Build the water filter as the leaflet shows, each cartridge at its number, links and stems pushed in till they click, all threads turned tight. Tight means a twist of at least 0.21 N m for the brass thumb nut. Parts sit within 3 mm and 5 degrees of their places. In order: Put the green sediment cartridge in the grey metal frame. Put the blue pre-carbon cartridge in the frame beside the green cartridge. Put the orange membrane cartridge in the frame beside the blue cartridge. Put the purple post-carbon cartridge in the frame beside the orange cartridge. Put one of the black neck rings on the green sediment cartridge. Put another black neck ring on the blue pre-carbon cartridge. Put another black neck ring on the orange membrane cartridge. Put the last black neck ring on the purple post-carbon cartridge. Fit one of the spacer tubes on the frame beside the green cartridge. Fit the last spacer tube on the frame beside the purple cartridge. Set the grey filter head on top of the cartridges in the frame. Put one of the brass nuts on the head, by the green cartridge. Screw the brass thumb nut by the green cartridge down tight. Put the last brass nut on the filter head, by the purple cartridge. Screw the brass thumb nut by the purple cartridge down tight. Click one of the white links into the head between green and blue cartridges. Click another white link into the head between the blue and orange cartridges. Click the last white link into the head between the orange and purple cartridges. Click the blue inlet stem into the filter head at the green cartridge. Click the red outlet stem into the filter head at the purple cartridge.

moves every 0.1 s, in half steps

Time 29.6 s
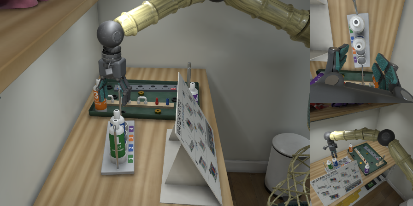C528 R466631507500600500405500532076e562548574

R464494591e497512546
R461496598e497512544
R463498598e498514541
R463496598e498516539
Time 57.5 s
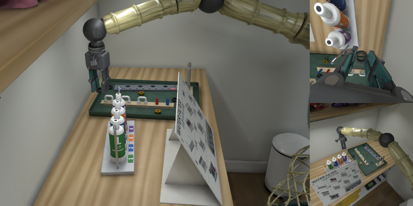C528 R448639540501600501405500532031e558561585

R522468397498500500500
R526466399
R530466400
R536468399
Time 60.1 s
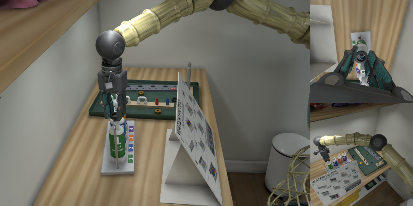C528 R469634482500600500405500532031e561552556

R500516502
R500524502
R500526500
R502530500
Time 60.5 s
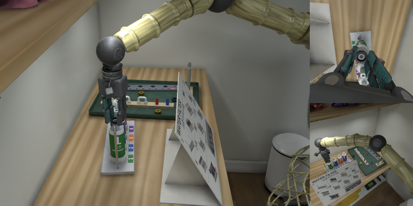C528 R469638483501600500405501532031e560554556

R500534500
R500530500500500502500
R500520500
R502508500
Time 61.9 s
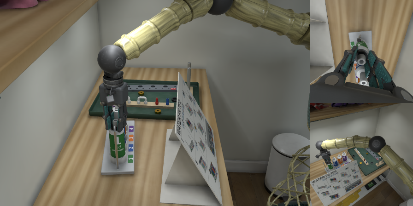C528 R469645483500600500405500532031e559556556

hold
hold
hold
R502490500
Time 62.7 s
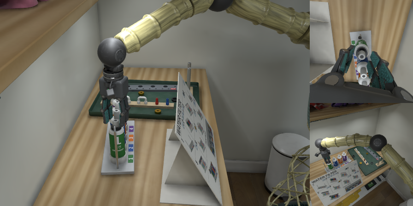C528 R470637483500600500405500532046e561552558

R515446534
R522462547500498498500
R529478559500496498500
R536496574502492500500
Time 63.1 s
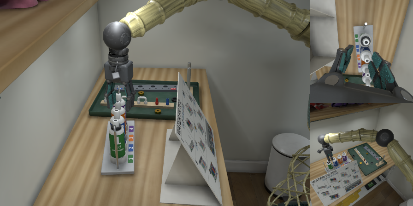C528 R474629493500600500405500530054e564543568

R543508587502488500500e519470592
R545520591500484498500
R544530593500482498500
R544534593500482498500
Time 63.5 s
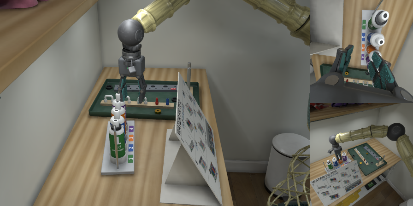C528 R483633512499600500402499520054e569537588

R548534592500480498500e524494595
R546534595502480498500e523500593
R544536595502482500500e526502588
R546536593500482500500
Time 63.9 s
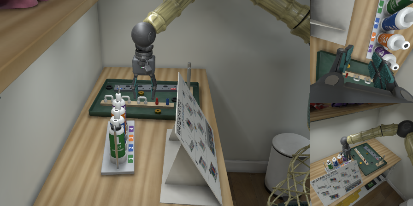C528 R492640530500600500400500507054e574536608

R548536592500480498500
R546534593502482498500
R544536593502482498500e534514583
R546534593502482498500e536520586
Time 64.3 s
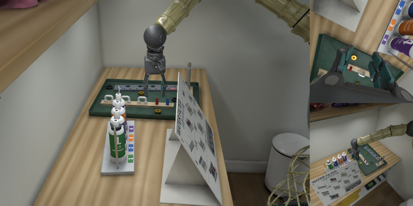C528 R503649552500600500400500491054e582538627

R546536593500480500500
R546536593500480500500
R545534591502482500500
R546534593502482498500e548524576
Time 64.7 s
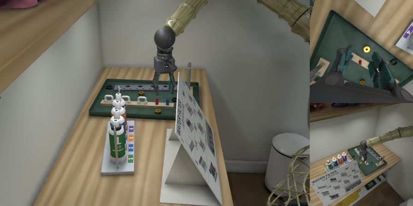C528 R513656573500600500403500477054e591541644

R546534593502482498500e551530577
R546538595500484500500e554530575
R545540591500486500500e555530570
R538544576502490500500e542530555
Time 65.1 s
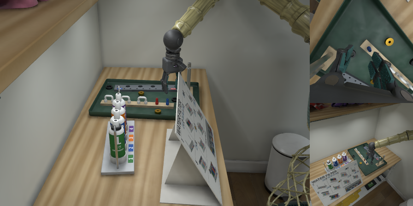C528 R523664592500600500406500465054e603548661

R527550554e521528534
R514548530
R506536511
R500520500
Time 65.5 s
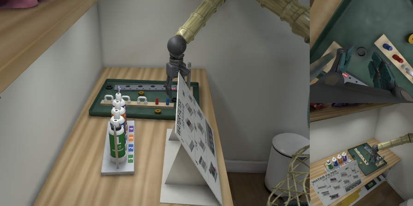C528 R527674601500600500407500463054e606553666

R500510498
hold
hold
R502500498
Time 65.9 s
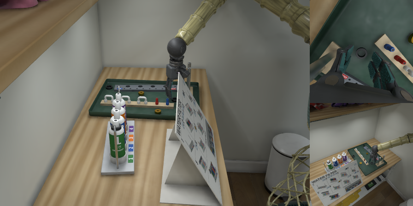C528 R527676601500600501407500463054e605553665

R502500498
hold
R500502500
R502508498
R502514498498500500500
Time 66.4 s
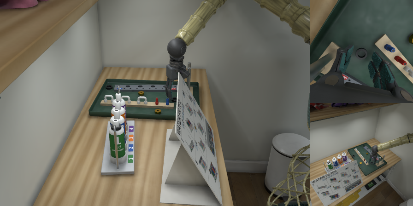C528 R527677600500600501407501463054e604554665

R501518496
R502518498
R502516498
R500510500
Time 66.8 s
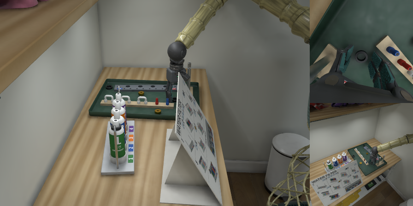C528 R527681600500600500407500463054e603555664

R500504500
hold
R502500498500500500460
R500500498500500500460
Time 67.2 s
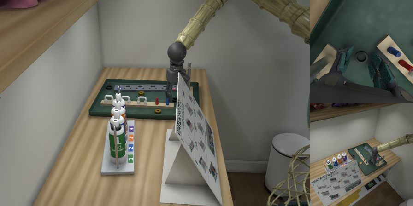C528 R527681600500600500407500463053e603555664

R500498498500500500460
R500498500500500500465
hold
hold
hold
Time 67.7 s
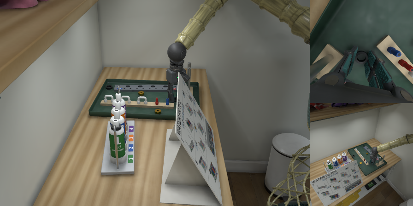C528 R527681600500600500407500463031e603555664

R502486498e507502505
R499472496
R496450489
R487434478500498500500
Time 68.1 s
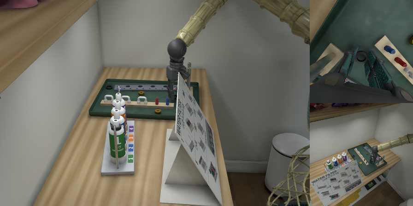C528 R527676599500600500407500463031e605554665

R477430458502496500500e491470477
R467434441502494500500
R459444429500490498500
R452450418500486500500
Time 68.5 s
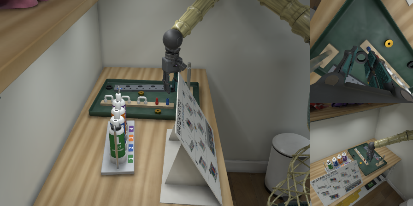C528 R520662588500600500409500459031e600547657

R452458414500482500500e449484439
R451458412500482500500e451490441
R450460414498482500500
R450462416498484502500
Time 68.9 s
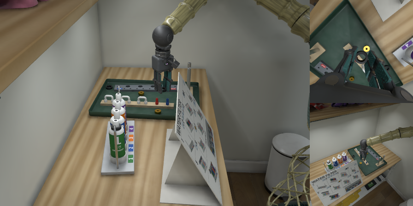C528 R509653570501600500415501447031e589544643

R452460414500484502500
R451460412500482500500e455496432
R449460412500482500500e458502433
R450462414500482500500e461502430
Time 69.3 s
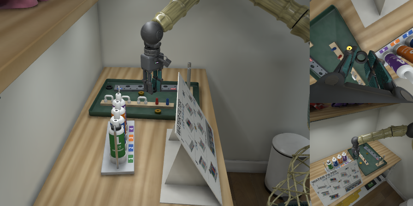C528 R499644551501600500423501437031e579542628

R452460414498484502500e463502428
R452460414498484502500e465502428
R452460414500482502500e466504423
R450460414500482500500e467508419
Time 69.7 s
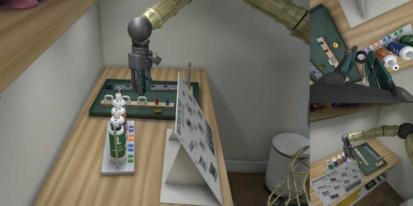C528 R488635533501600500432501427031e571543611

R452462414500484500500e468510417
R452460414500484502500e470512414
R452462414500484502500
R452468416498486502500
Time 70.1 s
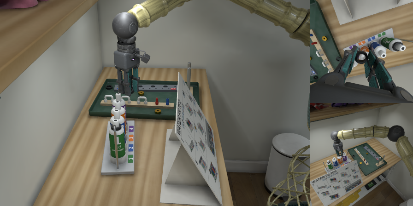C528 R477627514501600500441501419031e565546592

R456484423500490502500
R464504436
R475526456
R485542477
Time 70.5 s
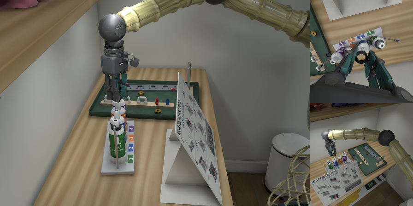C528 R469627500501600501445501417031e560552576

R494538491e489526496
R498524498e493518506
R500514500e499508504
R502508500
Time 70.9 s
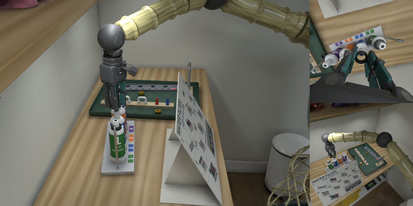C528 R468633499500600501445501417031e559555575

hold
hold
hold
hold
R500500500
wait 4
R500508500498500500500
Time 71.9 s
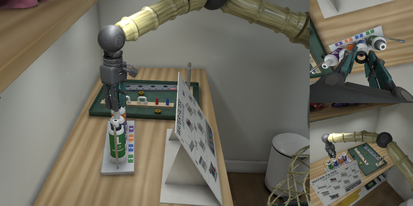C528 R468634499500600501445501417031e559556575

R502516500
R502522500
R500526500
R500532498
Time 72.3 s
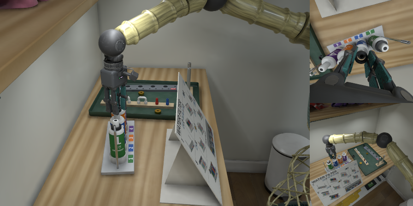C528 R468638499500600500445500417031e558557576

R500536498
R500530500
R500520500
hold
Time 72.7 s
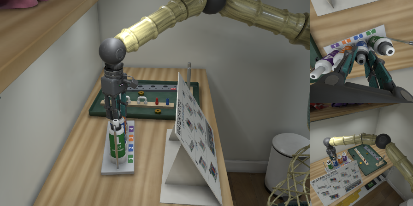C528 R468645499500600500445500417031e557560575

hold
R500500500
hold
R500500500500500500515
hold
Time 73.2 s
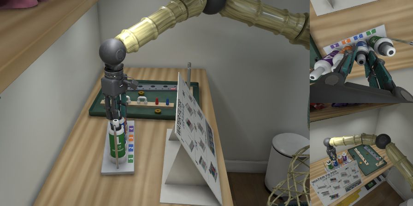C528 R468645499500600500445500417037e557560575

hold
hold
R502496500
R502486500
R500472502
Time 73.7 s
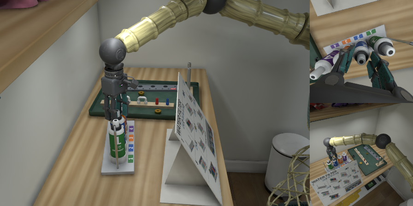C528 R468644499500600500445500417046e557559575

R500454508
R500440518500504500508e510476518
R498440541500510500500
R498450562500516500500
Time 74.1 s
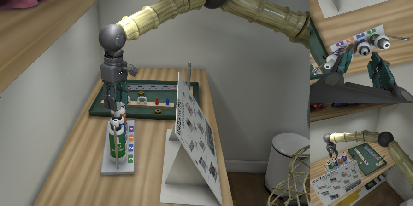C528 R468633504500600500442500419054e559554579

R497460582500524500500
R497472595500530500500
R495480605500532500500e519482572
R495486605500532498500e519490570
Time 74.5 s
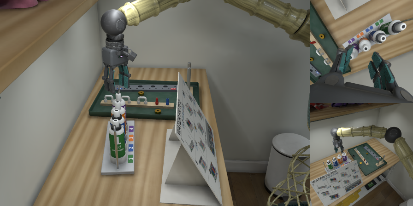C528 R467626523499600500427499432054e564548593

R495488603500532498500e519490563
R497492593500530500500e520490555
R497500586502528500500e516494550
R498508580502524500500e513500544
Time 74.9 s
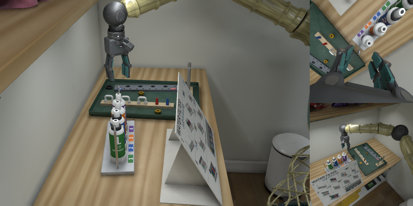C528 R466625544500600500413499450054e568546606

R497520572500522500500
R497530566500522500500
R498540558500524500500
R498548549500522500500
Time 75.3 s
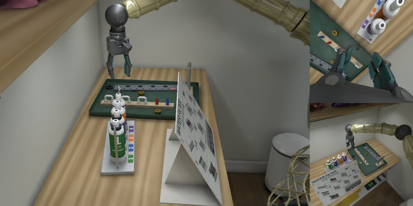C528 R466631559499600499406499466054e570548614

R499558543502522500500
R498568539502524500500
R499578533500526500500e491534516
R499586527500528500500e488538513
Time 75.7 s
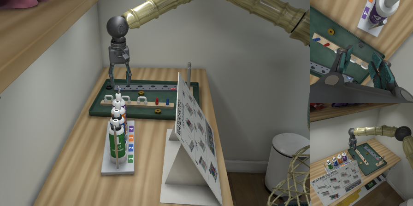C528 R465643567500600500402500481054e569553617

R500594518500524500500e487540507
R499594513500516500500e484542501
R499586506500508500500e485540499
R501568504500504502500e489530498
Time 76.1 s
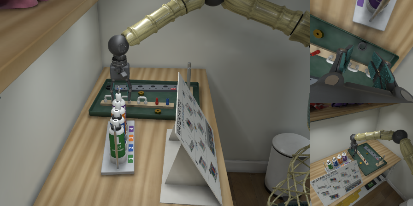C528 R465666571501600500400501497054e566562618

R502544500e491522498
R502526498
R500512498
R500506500
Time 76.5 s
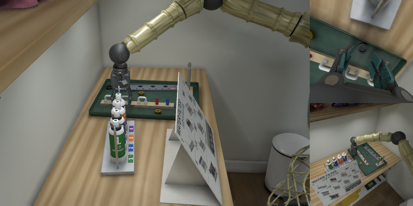C528 R465673571500600500400500497054e565565617

hold
hold
R500508500
R500518500
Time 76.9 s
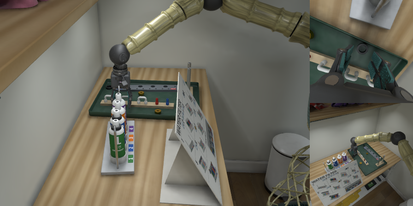C528 R465674571500600500400500497054e564566617

R500528500
R500532500
R500528500
R500518500
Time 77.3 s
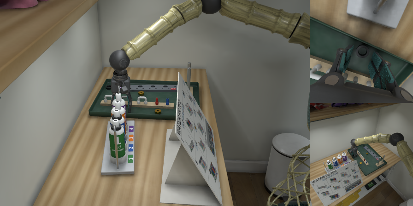C528 R465680571500600500400500497054e563569616

R502510500
hold
hold
R500498500500500500460
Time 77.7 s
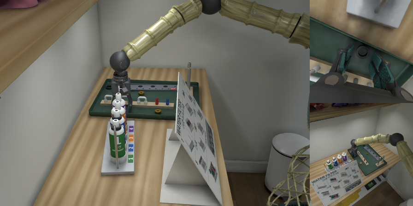C528 R465681571500600500400500497054e563570616

R500498498500500500460
R500500498500500500460
R502500500500500500467
hold
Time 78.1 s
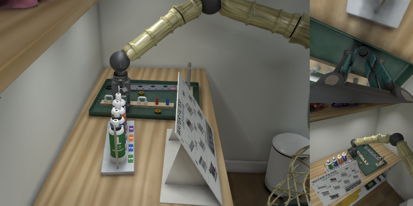C528 R465681571500600500400500497032e563570616

R500500500
hold
hold
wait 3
R502486500
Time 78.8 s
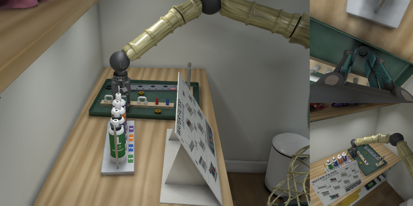C528 R465681571500600500400500497032e563570616

R502468498
R500440498e509472506
R501416496e513460505
R502398491e517450503
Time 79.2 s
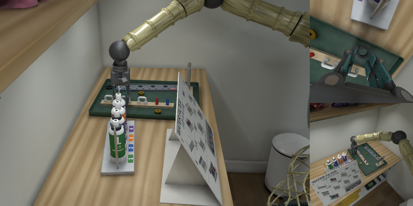C528 R465667571499600500400499497032e565564618

R501392484e516450497
R501390477502504498500e516450490
R502394471502508498500e515450483
R503402465500512500500e512452477
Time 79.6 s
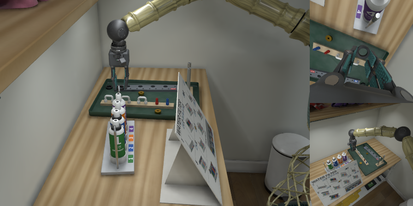C528 R465644565500600500400500501032e569552616

R504412458500516500500e506458472
R504422450500516498500
R504430440500516498500
R504440432500516500500
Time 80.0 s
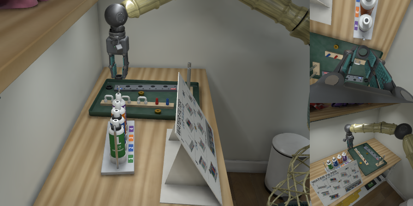C528 R466628554500600500401500514032e570544609

R507448423500516500500
R508460412500516500500e493482444
R507470405500516500500e491486438
R505484407500516500500e489492437
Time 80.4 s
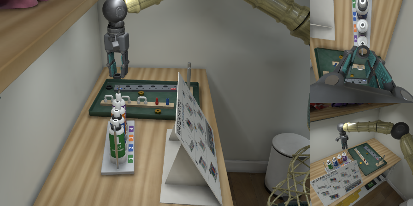C528 R467620535500600500403500525032e569539597

R506494413500514500500e490498441
R505516427500510500500e490506453
R505532444e487514466
R502548463
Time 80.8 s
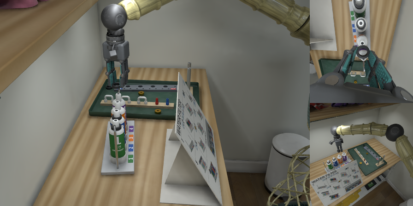C528 R468624521501600501405500531032e567540586

R502556479
R500548492
R499530496
R502516500
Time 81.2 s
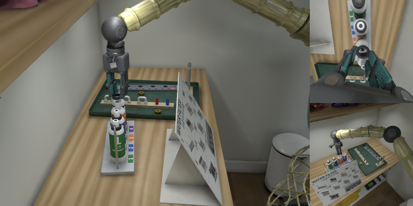C528 R468633519501600500405500531032e565544584

R502510500
hold
hold
hold
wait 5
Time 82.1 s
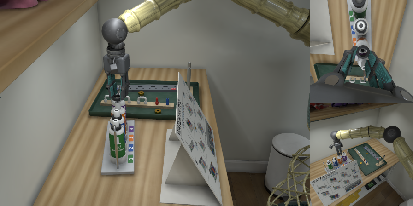C528 R468634519500600500405500531032e564544584

R500508502
R501516504
R501522504498500500500
R500524502
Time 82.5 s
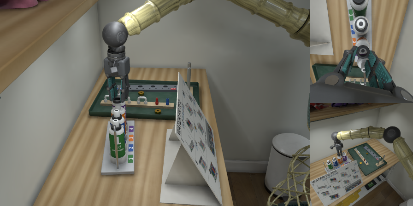C528 R469637520500600500405501531032e564545585

R500530500
R500534498
R500530498
R500520500
